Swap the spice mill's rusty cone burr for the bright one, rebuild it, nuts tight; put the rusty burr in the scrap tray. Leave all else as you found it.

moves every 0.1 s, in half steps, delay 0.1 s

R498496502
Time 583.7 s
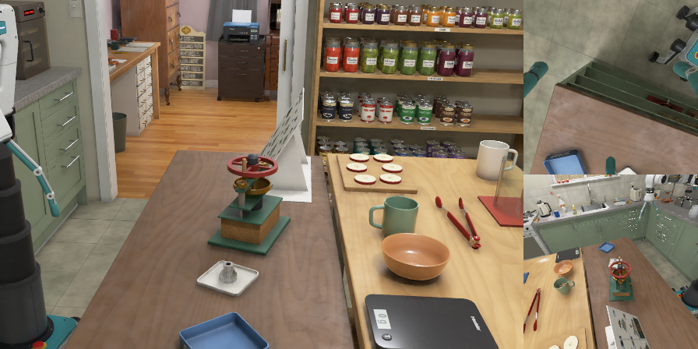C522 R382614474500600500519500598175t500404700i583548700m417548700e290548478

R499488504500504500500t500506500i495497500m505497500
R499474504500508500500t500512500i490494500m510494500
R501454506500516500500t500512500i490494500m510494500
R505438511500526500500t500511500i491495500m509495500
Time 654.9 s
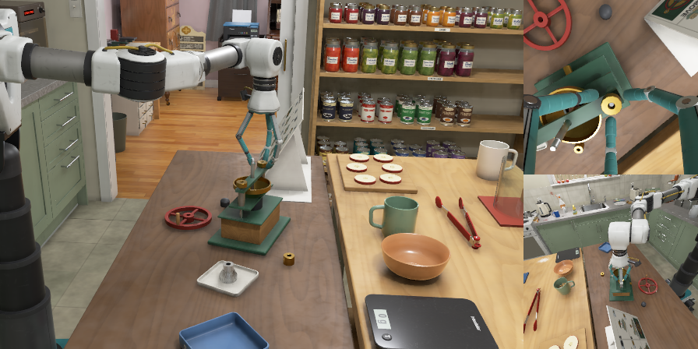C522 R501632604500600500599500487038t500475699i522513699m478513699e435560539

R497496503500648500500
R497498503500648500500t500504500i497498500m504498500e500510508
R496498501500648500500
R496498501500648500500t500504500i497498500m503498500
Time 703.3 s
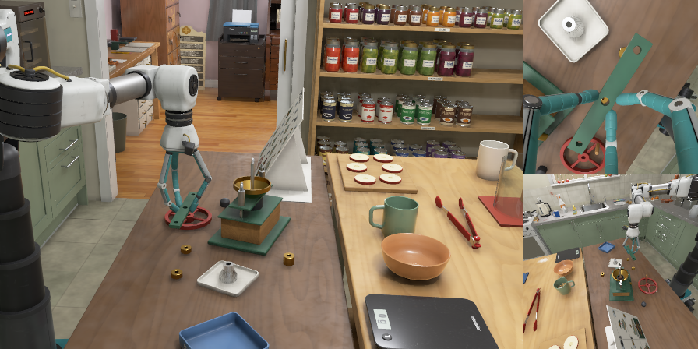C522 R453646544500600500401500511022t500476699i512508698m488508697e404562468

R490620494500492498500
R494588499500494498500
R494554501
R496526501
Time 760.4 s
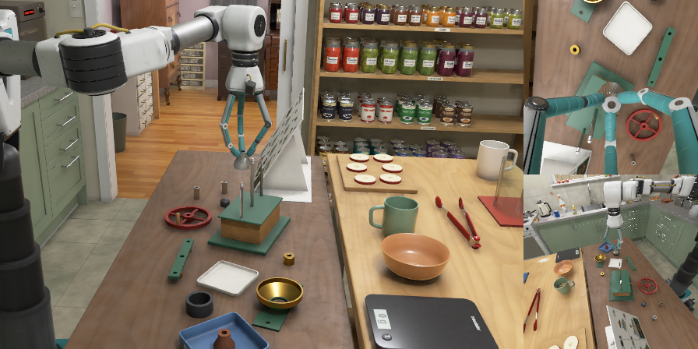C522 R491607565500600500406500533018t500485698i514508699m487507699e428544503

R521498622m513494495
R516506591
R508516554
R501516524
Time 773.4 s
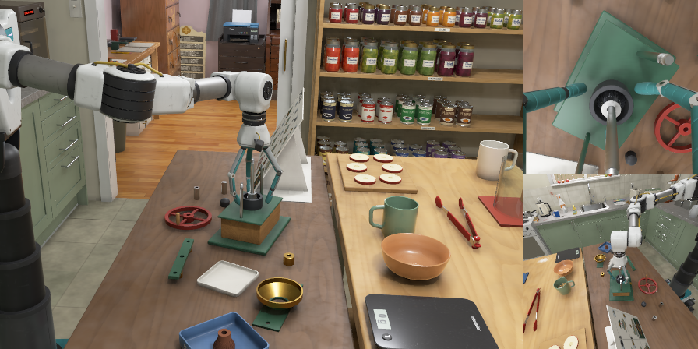C522 R495648586500600500406500533072t500458700i537521699m464521699e432564519

R497398503t500495500i505503500m495503500e505448495
R497388503t500489500i510505500m490506500e503448495
R496388501t500485500i513507500m486508500e503444497
R496390501t500485500i513508500m486508500
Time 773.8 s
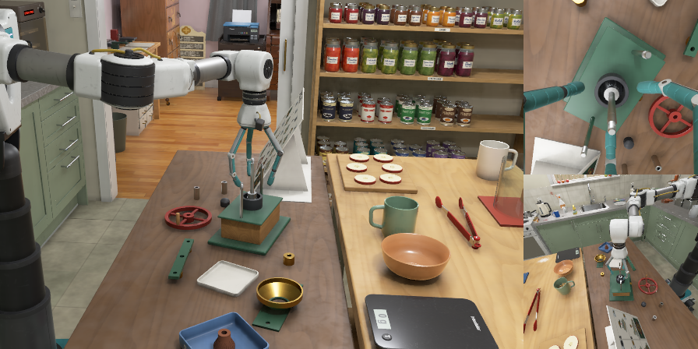C522 R495632586501600500406501533088t500449700i544525699m456525699e433555518

R497404495m491505500
R500424482
R508448451
R516470413i501500500
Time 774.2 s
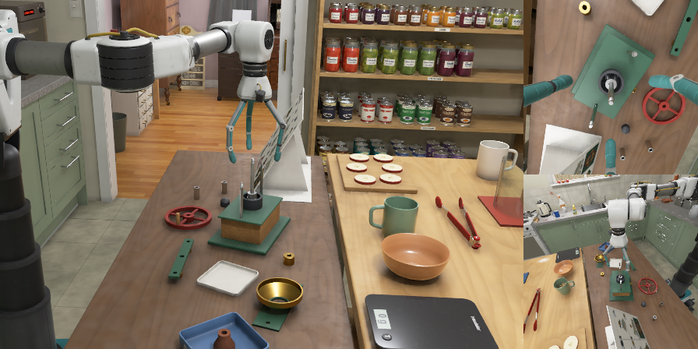C522 R495617584501600500406501533113t500437700i554532699m445531700e433549516

R523486378
R524494358e474500420
R526500349e470500421
R526504347e470500427
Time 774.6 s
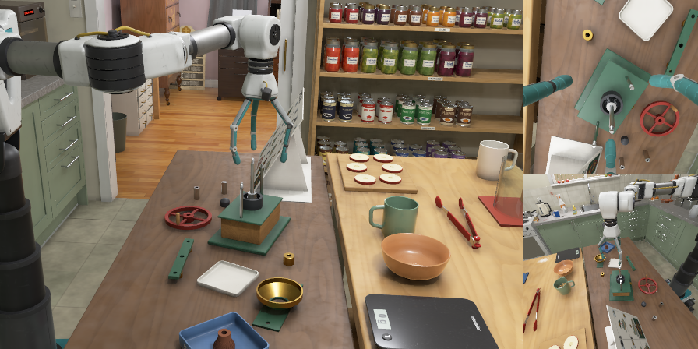C522 R500614564500600500406500533113t500437700i555532699m445531700e428548503

R526512349e472506437
R526522349e471510441
R527534353
R526548357
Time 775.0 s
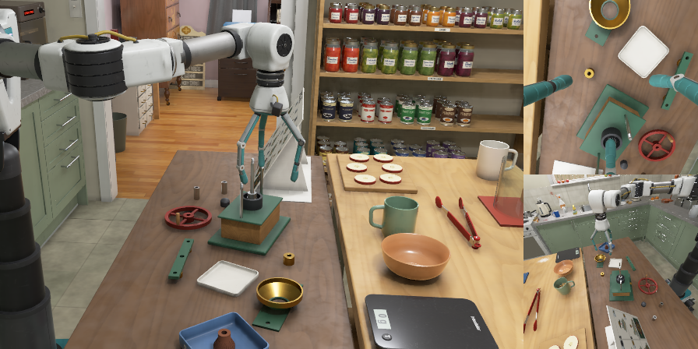C522 R505617538500600500406500533113t500437700i555532699m445531700e423550492

R524564366
R520584377
R518604394e492544492
R514622413e497550503
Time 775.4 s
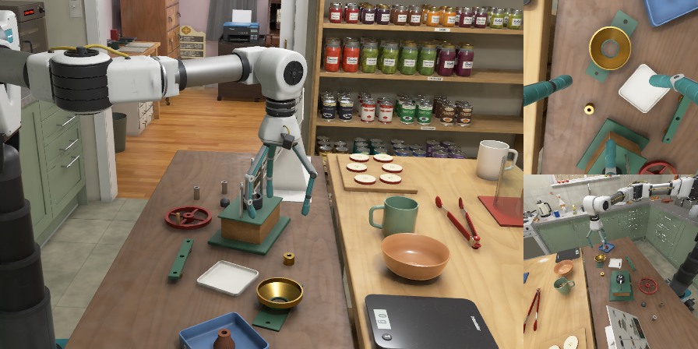C522 R509629515500600500406499533113t500437700i555532699m445531700e421556488

R509628439
R504626462
R500604482
R498574492
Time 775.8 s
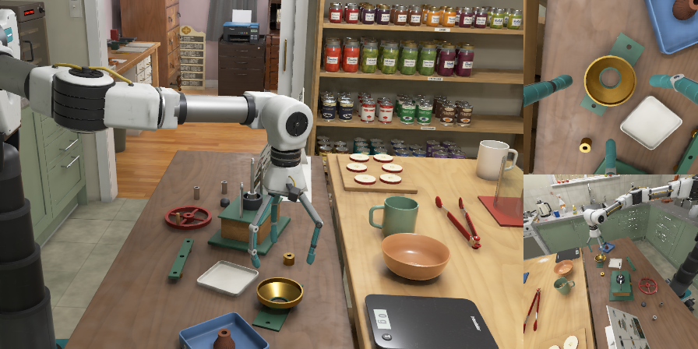C522 R511651504499600500406499533113t500437700i555532699m445531700e421565490

R498542498
R496520501
hold
R497500503
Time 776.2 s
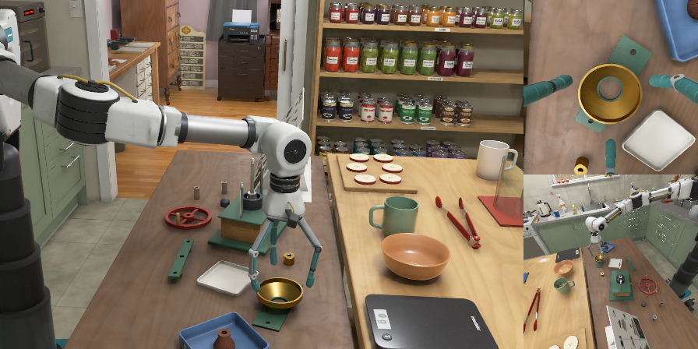C522 R511659504500600500406500533113t500437700i555532699m445531700e421568491

hold
R497496503
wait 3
R497494503
hold
hold
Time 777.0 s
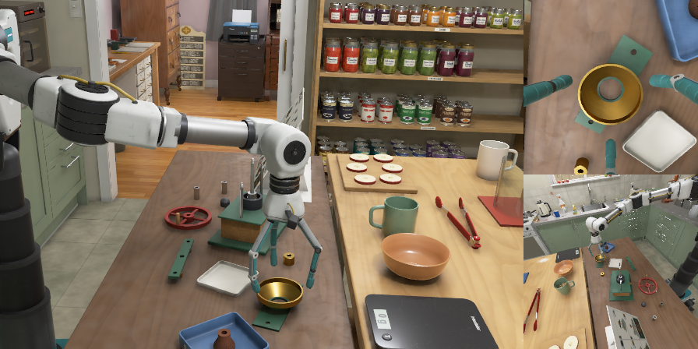C522 R512659504500600500406500533113t500437700i555532699m445531700e421568491

hold
R496506501
R496518501
R497532503
R497538503t500502500i498499500m502499500
